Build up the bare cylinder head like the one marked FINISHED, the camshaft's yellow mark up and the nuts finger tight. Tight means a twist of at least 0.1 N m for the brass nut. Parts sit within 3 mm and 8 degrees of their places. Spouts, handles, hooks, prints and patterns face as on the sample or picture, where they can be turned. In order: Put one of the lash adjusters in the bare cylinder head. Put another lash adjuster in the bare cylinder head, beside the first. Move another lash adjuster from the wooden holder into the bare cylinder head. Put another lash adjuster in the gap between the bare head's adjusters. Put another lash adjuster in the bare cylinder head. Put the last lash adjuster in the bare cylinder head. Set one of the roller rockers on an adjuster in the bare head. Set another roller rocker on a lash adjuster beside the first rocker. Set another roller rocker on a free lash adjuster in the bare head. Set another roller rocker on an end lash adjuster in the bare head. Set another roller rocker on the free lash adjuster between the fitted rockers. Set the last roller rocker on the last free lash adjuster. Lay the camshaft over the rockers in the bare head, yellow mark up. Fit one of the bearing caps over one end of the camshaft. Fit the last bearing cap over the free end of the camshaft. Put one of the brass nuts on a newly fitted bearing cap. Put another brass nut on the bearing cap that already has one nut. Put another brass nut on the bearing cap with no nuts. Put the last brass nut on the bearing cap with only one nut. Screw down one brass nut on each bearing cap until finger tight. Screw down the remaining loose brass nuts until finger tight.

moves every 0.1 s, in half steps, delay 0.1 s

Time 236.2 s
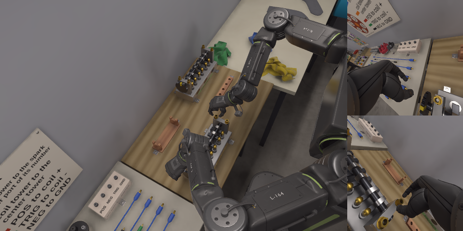C557 R520734401498600500403498526015t512520604i512557605m505538554r491534549l482534544e582663454 L478726337513599507589485542013t512479604i513442605m505464562r492466556l482467550e511649272

R503484500500396490500m500499506r500500502l500500502 L547534551505424491500e479474615
R503486500500386487500m500500505r500500502l501500501 L534526535504444495500e489482586
R501486498500394490500l501500501 L519518518503468497500e496488553
R497486497503406493500r500500502l500500501e471414466 L508514506501484498500e498494532
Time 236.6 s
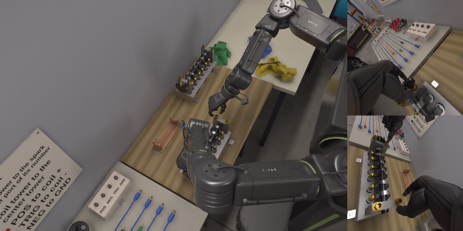C557 R521732401505600501405505468015t512520604i513559605m505536561r491534552l482533547e585653457 L486732346513598515563480575015t512480605i513442605m505464562r492466556l482467550e506644292

R493488499505416497500m500500501r500500502l500500501e483478483 L503512500e499498517
R494494498507410495500l500500501e498550506 L501510498e500500510
R501498496507398495500r500500502l500500501 L503510500
R508504496508386493500l500500501 L503508500
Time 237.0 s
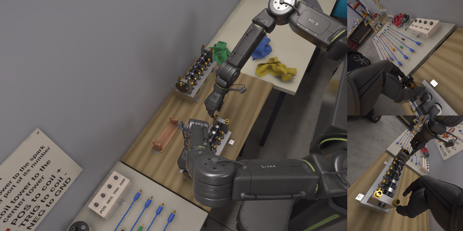C557 R519731401507599509435511425015t512520604i513559605m505536562r491534554l482533548e582646454 L486734346513598516559479578015t512480605i513442605m505464562r492466556l482467550e506643297

R509506495509380495500 L503506500
R508508493511378499500l501500501e457544460
R506510492512382502500e454528455
R505512494509414502500
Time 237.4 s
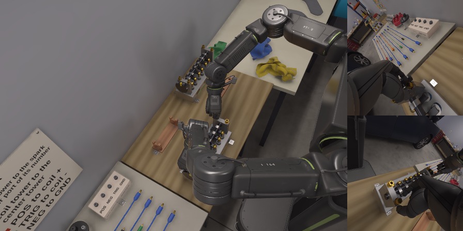C557 R520732401500598518499518402015t512520604i513559605m505536562r491534555l482533549e579658452 L486735346513598516559480578015t512480605i513442605m505464562r492466556l482467550e506644297

R504514495
R503512500
R504512501 L503498503
R503510503
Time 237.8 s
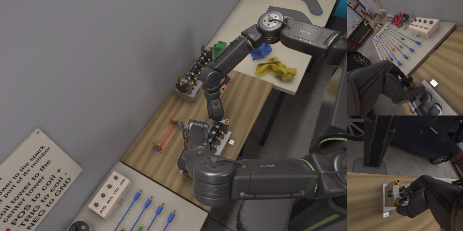C557 R520734400494598520526520406015t512520604i513559605m505536562r491534556l482533550e574661447 L486735346513598516559479578015t512480605i513442605m505464562r492466556l482467550e506644297

hold
R503504500
hold
R503500500
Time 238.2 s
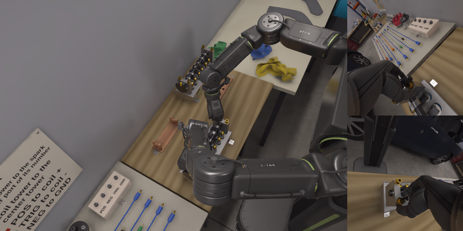C557 R520736400494598520526521406015t512520604i513559605m505536562r491534556l482533550e574662447 L486735346513598516559479578015t512480605i513442605m505464562r492466556l482467550e505644297

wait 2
R501502498t500504500i500497500 L503502500t501494500i500503500
R501504498501500498500 L504506498502502501500
Rt500504500 Li500503500
Rt500504500i500497500 Lt500495500i500503500
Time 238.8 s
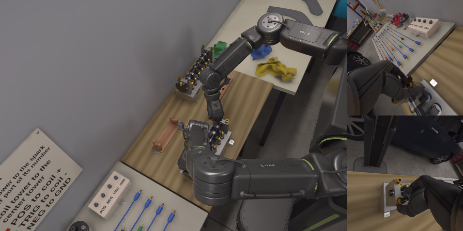C557 R520736400494598520526521406011t512523604i513557605m505536562r491534556l482533550e574662447 L486736346513598516560479577009t513475605i513444605m505464562r492466556l482467550e505644297

R503500500500508500500 L501500498500508500500t500496500i500503500
R503500500500520500500t500503500i500497500 L502498501500520500500t500496500i500503500
R500500500500538500500t500499500i500497500 L500498500500538500500t500501500i500504501
R500498500500556500500i500497500e511488514 L500498500500556500500i500504500
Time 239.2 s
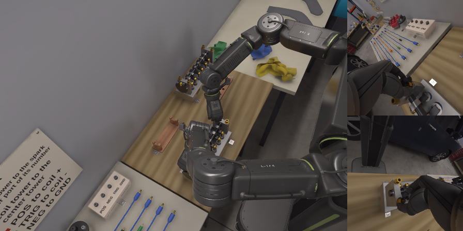C557 R520737400496598521520521404007t512526604i513554605m505536562r491534556l482533550e574662447 L486736346514598516565479573005t513473605i513447605m505464562r492466556l482467550e505644296

R498498499500578500500i500497500 L500500500500576500500i500505500e503506461
R498498499502596501500i500497500 L502500501500592500500t500494498i501505498e505528437
R499498502499606502500i500497500 L502500504502604501500t501482495i502514495m500500498r500500498l500500498e509548419
R499498502499610502500t501505499i501496499 L502500504502608501500t502474490i504523490m501500497l501500498e513554420
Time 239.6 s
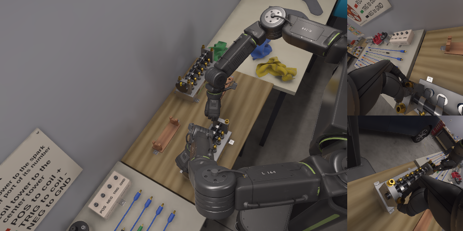C557 R519737400506598521474522406007t512524604i513551605m505536562r491534556l482533550e577658450 L486737346520598508591479536005t513473605i513449606m505464562r492466556l482467550e506645290

R500498503499610502500t501516495i502487495m500500498r500500498l500500499e504454501 L502498504502608501500t503473488i505526487r500500497e515546425
R500498503499610502500t503524491i504479490m500500497l500500498 L502498504502608501500m500500497l501500498
R500498503499612502500t503524490i504478489r500500497e500482497 L502498507500608500500m500500497r500500498e513516452
R502498504499612502500t504524490i504478489m500500497l501500498 L503498505500610500500i505525487r500500498l500500498
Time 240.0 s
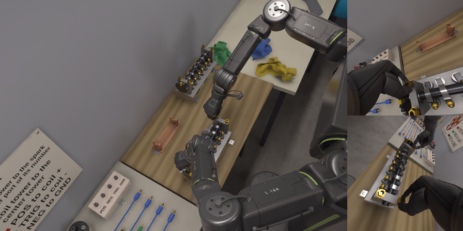C557 R519737401517598514422522441002t511528604i513549604m506537560r491534554l482533548e578650451 L486737346520598495594479474001t513471604i513450605m505464559r492466553l483467548e509653277

R502498504499612502500t505524490m500500497r500500498l501501498 L503498505500610500500m500500497r500500498l500500498
R502498504499612502500r500500498e491522492 L506498505502608501500e505508484
R502498504500614500500m500500497r500500498l500500498 L506498505502608501500t504474488m500500497r500500498l500500498e503512493
R503498505500614500500 L506498505500608500500e500514500
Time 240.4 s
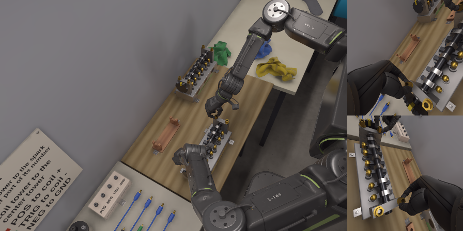C557 R519737401521598500402521501002t510528604i515549605m506537557r492534552l483534546e578651451 L486737347513598483560479422001t512471604i513451605m505463556r492466551l482467546e511653271

R505498504500614500500t508524490i503478489m500500498r500500498l500500498e471516472 L506498505500610500500e494516511
R505498504500612500500m500500498r500500498e465506461 L507498503500610500500m500499498r500499498l500499498e493518518
R505498504501612498500e455484448 L509498502502610501500e488522524
R506498502501612498500t508524489m500501498r500501498l500501499e456484443 L509498502501610498500e488524534
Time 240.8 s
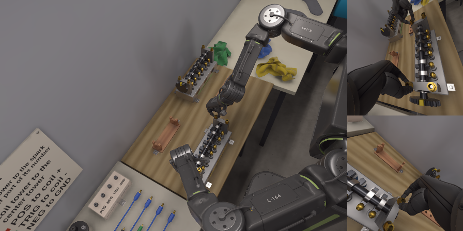C557 R519737401516598486424521561002t510528604i514549605m506537554r492534549l482534544e573653447 L486737347500598479501479402002t514471605i513451605m506463553r492466549l482466544e511656272

R506498502501612498500e457478439 L509498502501610498500e488524537
R507498501501614498500e459474436 L508498499500612500500e485522547
R507498501501614498500e464478440 L508498499500612500500i505524488r500499499l500499500
R507498501501608498500e468482444 L508498499500610500500e484506554
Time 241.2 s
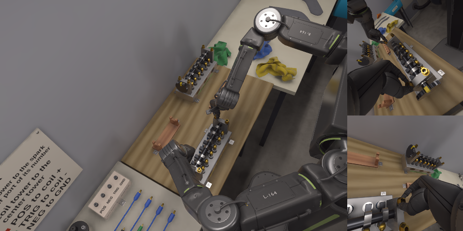C557 R520737401504598480478521595002t511528604i514549605m506538553r492535548l482535543e566649437 L486737347488598484441480422002t515471605i513451605m506462553r492465548l482466543e509660277

R506498499501576498500t508524489r500501499l500501499 L507498498500610500500
L507500498499610502500e485494563
L507500498499610502500e486476568
L505498497499604502500t500473487r499499500e486462568
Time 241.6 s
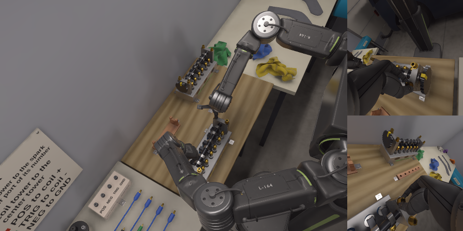C557 R520737401496598480517520596002t512528604i514549605m506538553r492536547l482536543e562647430 L487737347480598496406480473002t515472605i513452605m506462553r492465547l482465543e506661285

L505498497499574502500
hold
hold
hold
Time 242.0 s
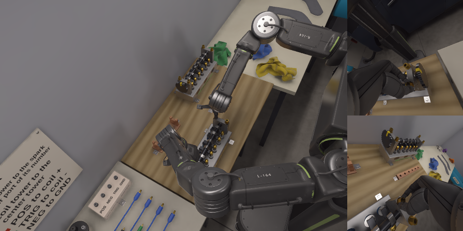C557 R520737401496598481518520596002t512528604i514549605m506538553r492536547l482536543e562647430 L487737347480598504403480512002t516472605i513452605m506462553r491464547l481465543e505656293

hold
R502496501t506518493i503483493 L503496500t498479491i503517492
Rt502506498i501494498 Lt499493498i501506498
R502494501t500499500i500501500 L503494497t500501500i499500500
